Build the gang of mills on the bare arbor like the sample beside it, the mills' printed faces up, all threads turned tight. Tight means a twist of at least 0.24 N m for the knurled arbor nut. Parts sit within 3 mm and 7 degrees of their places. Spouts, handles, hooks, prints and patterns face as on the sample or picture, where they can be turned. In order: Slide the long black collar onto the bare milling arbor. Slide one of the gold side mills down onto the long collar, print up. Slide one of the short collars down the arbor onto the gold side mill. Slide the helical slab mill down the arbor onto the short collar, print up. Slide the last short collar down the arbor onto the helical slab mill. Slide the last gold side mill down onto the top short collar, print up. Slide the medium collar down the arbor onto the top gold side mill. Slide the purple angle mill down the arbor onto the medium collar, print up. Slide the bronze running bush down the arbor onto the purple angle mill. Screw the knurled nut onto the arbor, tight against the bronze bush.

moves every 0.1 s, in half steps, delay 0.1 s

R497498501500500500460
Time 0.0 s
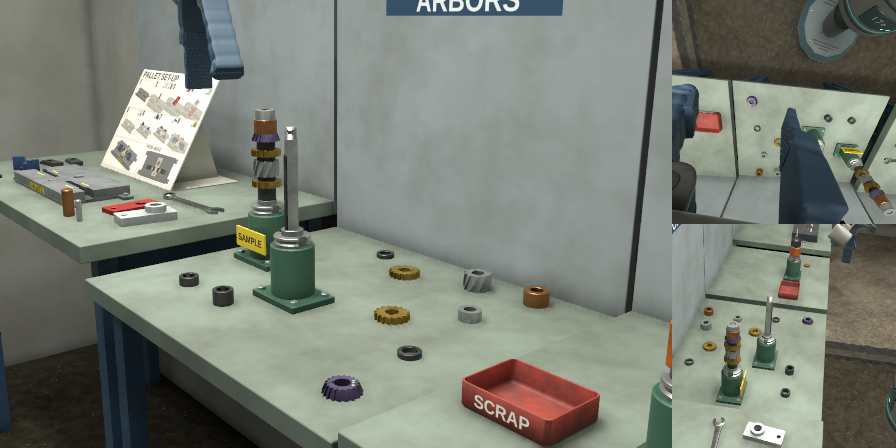C515 R459523491500600500454500589090e367434499

R497502512501506498460
R498508529503514495460
R499520551505526489468
R499532570505538484500
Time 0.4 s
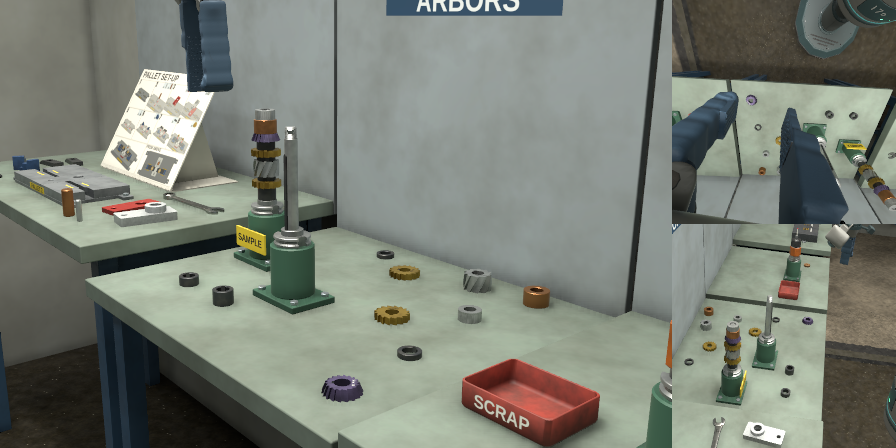C515 R459525496504600501462500593050e366434500

R497544585504544482500
R496554594505546480500
R498562595504544479500
R497568592502542478500
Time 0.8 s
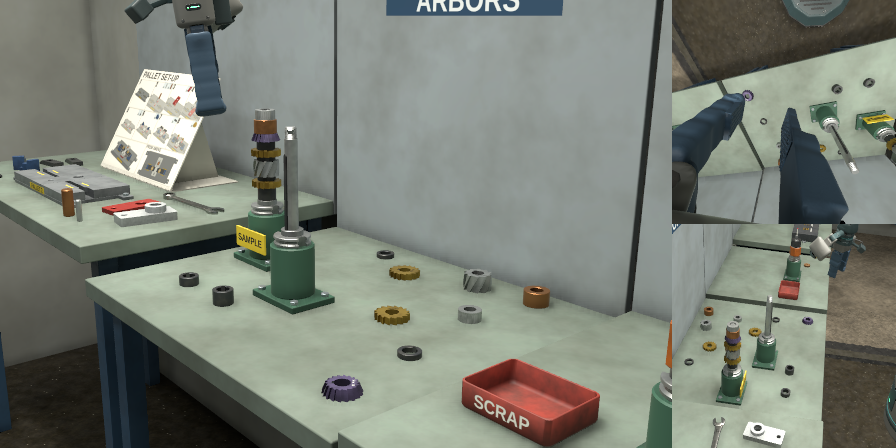C515 R460536514517599501493501600048e363433505

R497572589501538479500
R497574585500536481500
R496572580500532481500
R495570572499528483500
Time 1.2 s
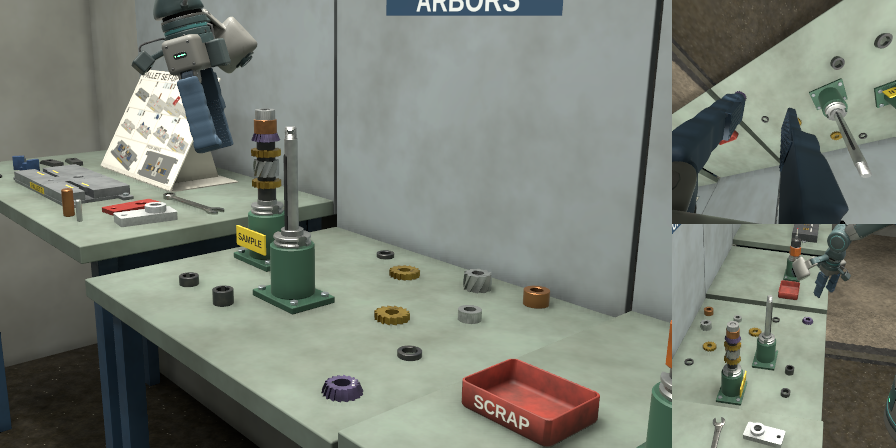C515 R460551531529596494518501598048e367435512

R495568565499526483500
R496568561498524485500
R497570559495524485500
R496570556495522485500
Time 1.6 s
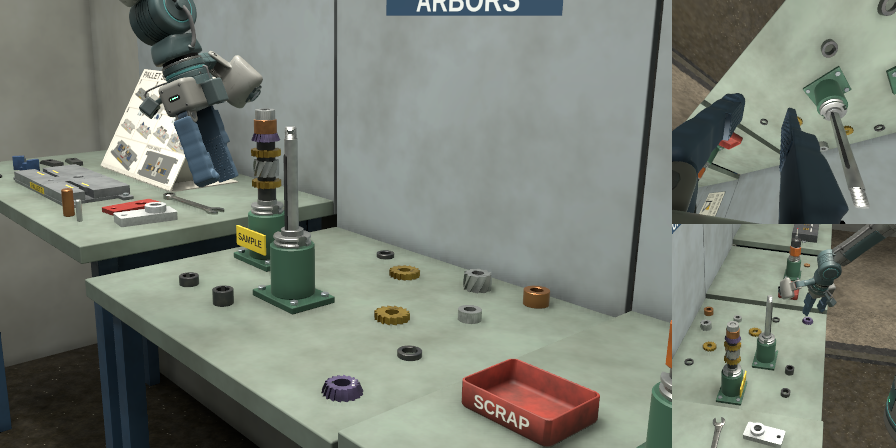C515 R460565544537592486535501594048e375439523

R497576555494522482500
R497582555494522482500
R496590556493520481500
R495594553490518482500
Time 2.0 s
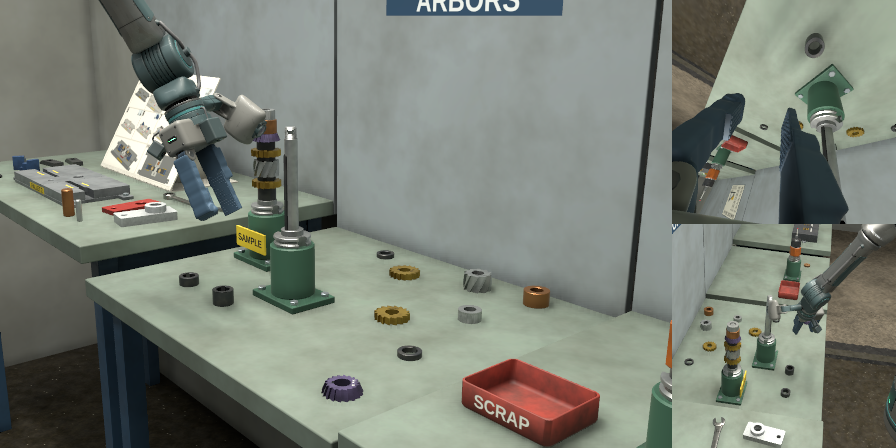C515 R460582555544586475548501587048e385450539

R495592546490512482500
R497582536492506483500
R497562524495502485500
R497544512496500488500
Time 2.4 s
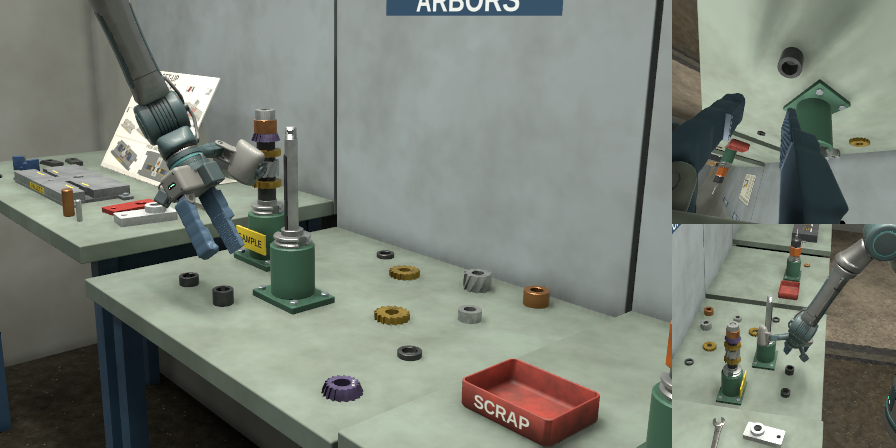C515 R459599563552579467554501584048e392465555

R499524506
hold
hold
R499496497500500500500
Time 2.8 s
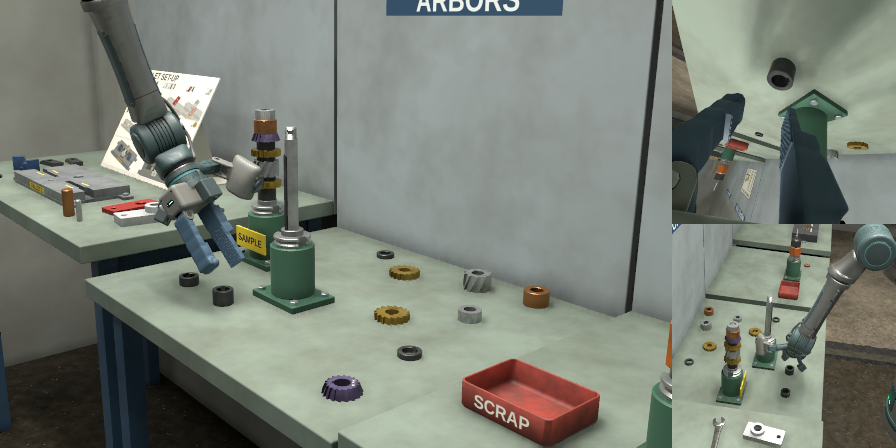C515 R459603565554577466553500585048e393468558

hold
R499498497
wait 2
R498496496
hold
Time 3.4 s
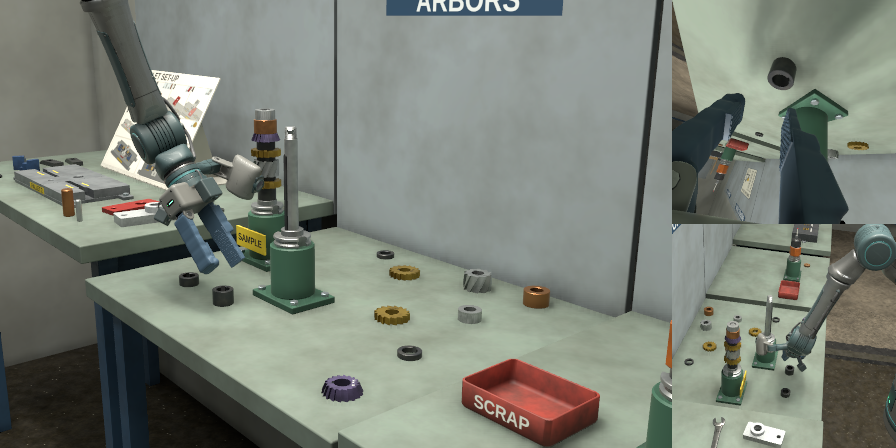C515 R459603564554577466553500585048e393468558

R499496494
hold
hold
hold
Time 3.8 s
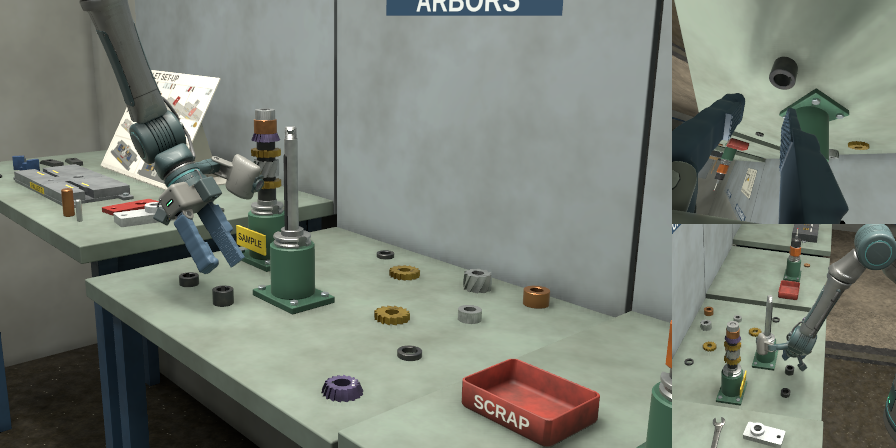C515 R459602564554577466553500585048e393468557

R498510503
R498528508
R499552506
R499564502
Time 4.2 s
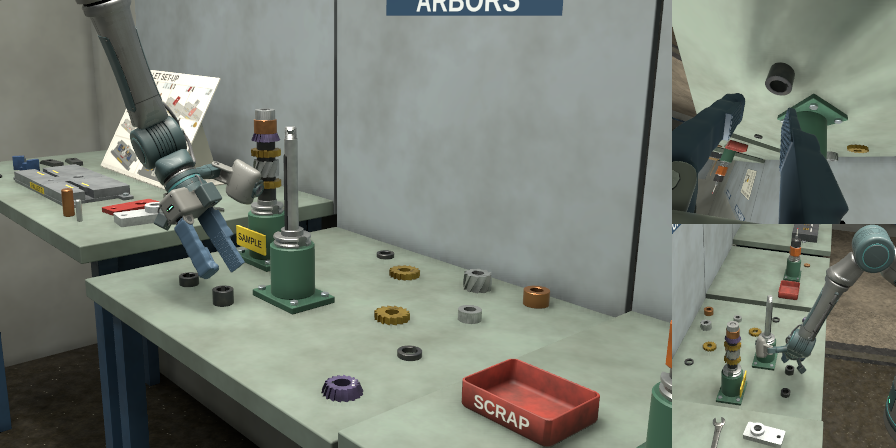C515 R459608565554577465554500584048e395472560

R499552497
R499530497
R498510499
R498502499
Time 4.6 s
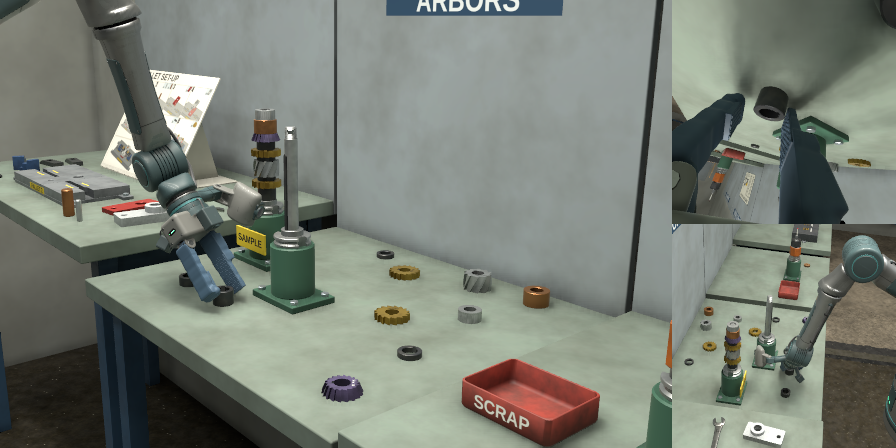C515 R459616565554577465554500584048e398478563

hold
hold
hold
R499498497501500498460
R499498497501500498460
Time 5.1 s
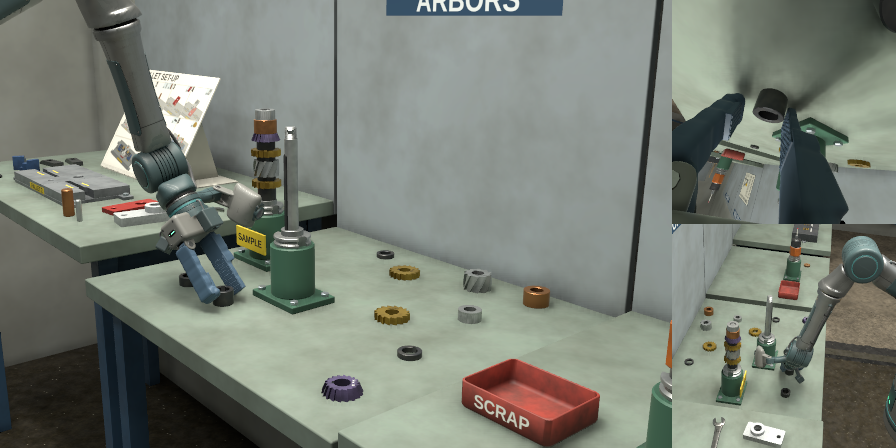C515 R459616565554577466553500584048e398478563

R499498497500500500460
R498498499500500500460
R498498499500500500490
R498496499500500500490
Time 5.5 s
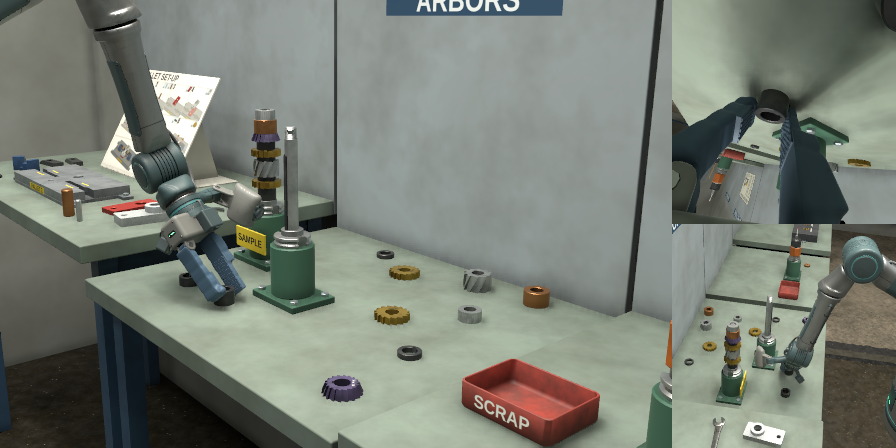C515 R459616565555576466553500585034e398478563

R499494497500500500490
R499484497
R499470497502500501500
R500446504505496510500
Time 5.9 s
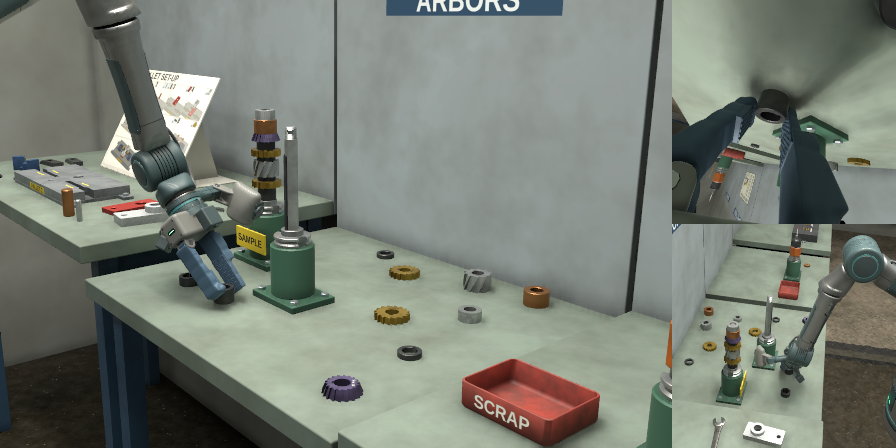C515 R459613565554577466553500585034e397476562

R499428509511492521500
R499414513515480526500
R497410517515468526500
R495416516511462523500
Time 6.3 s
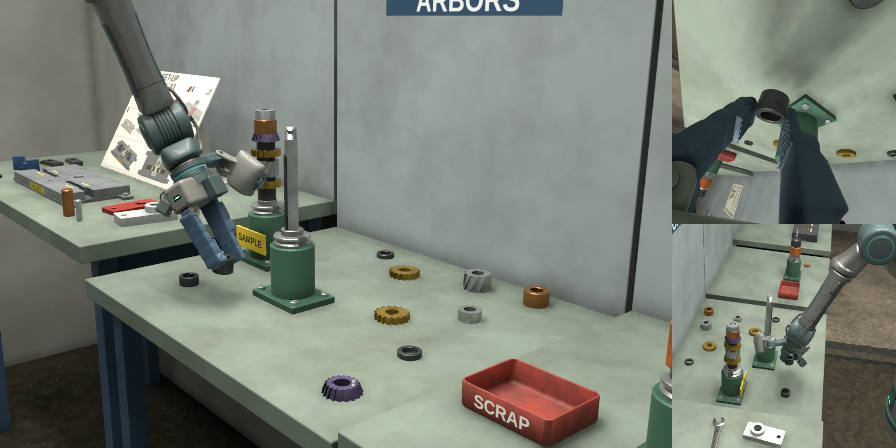C515 R459596569545588481539500592034e392461550

R493424515508464521500
R495434511506466518500
R495436511503468514500
R495438511502466513500
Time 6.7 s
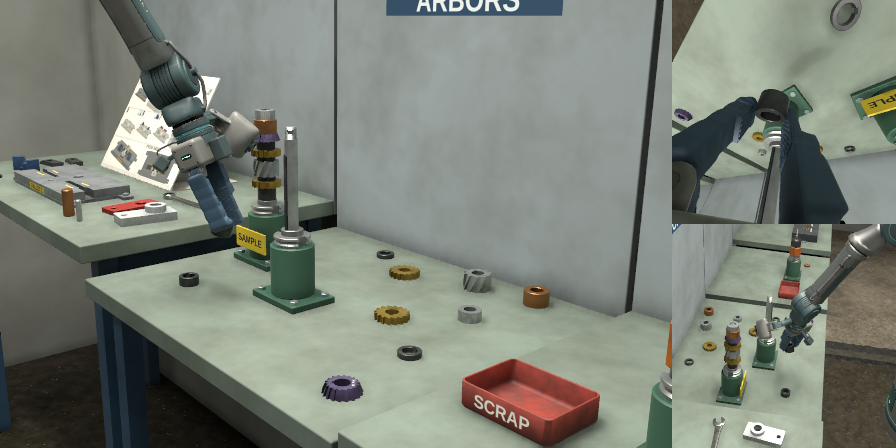C515 R458585571538592493519500598034e386451540

R495434511502466513500
R496432510502462513500
R496428510500460512500
R499422509498454511500
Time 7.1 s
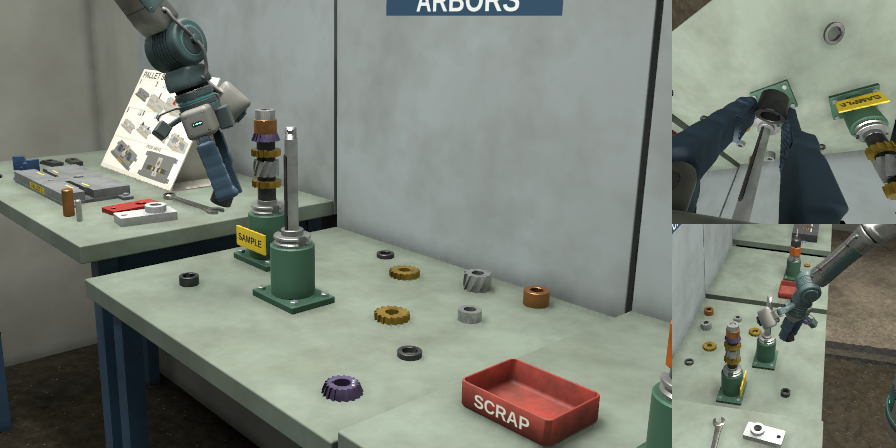C515 R458571573531595502494500600034e380445533

R500416512498450508500
R504412509500444504500
R506412506500442500500
R512416503502440497500
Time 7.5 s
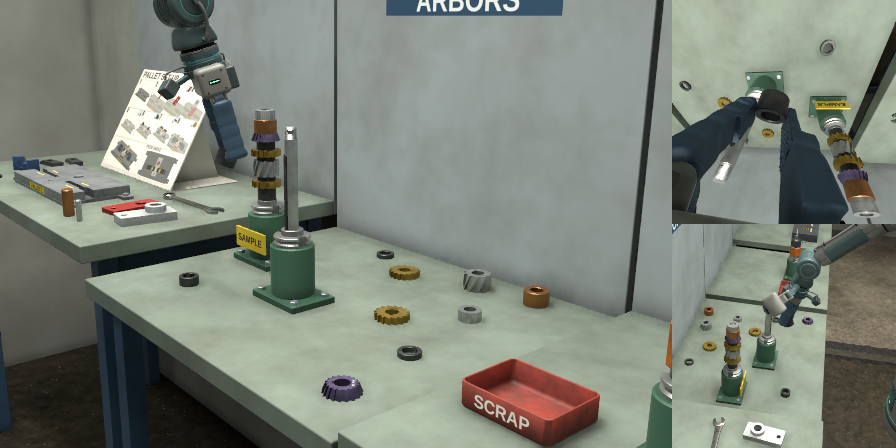C515 R458555575525596512458500591034e374440526

R518424502504440493500
R522434499508440491500
R524442499512444488500
R526454495514446490500
